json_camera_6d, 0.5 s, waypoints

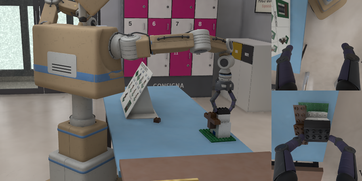R 428 92 1644, -1 97 24, 98 -4 19, 60, tips 0 -39 145, 0 38 146. L -273 -160 1982, -2 97 25, -92 9 -39, 126, tips 0 75 146, 0 -73 147. Base. Camera 629, 1 -97 -24
{"right": {"position": [0.428, 0.092, 1.644], "rotation": [-0.193, -0.240, 0.952, 0.981, -0.039, 0.189], "gripper": 0.060, "thumb": [0.000, -0.039, 0.145], "index": [0.000, 0.038, 0.146]}, "left": {"position": [-0.273, -0.160, 1.982], "rotation": [0.399, 0.235, -0.886, -0.917, 0.086, -0.390], "gripper": 0.126, "thumb": [0.000, 0.075, 0.146], "index": [0.000, -0.073, 0.147]}, "base": [0.000, 0.000, 0.000]}

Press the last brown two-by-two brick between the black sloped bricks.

{"right": {"position": [0.424, 0.078, 1.642], "rotation": [-0.218, -0.247, 0.944, 0.976, -0.040, 0.215], "gripper": 0.078, "thumb": [0.000, -0.048, 0.145], "index": [0.000, 0.047, 0.146]}, "left": {"position": [-0.273, -0.160, 1.982], "rotation": [0.399, 0.235, -0.886, -0.917, 0.086, -0.390], "gripper": 0.126, "thumb": [0.000, 0.075, 0.146], "index": [0.000, -0.073, 0.147]}, "base": [0.000, 0.000, 0.000]}
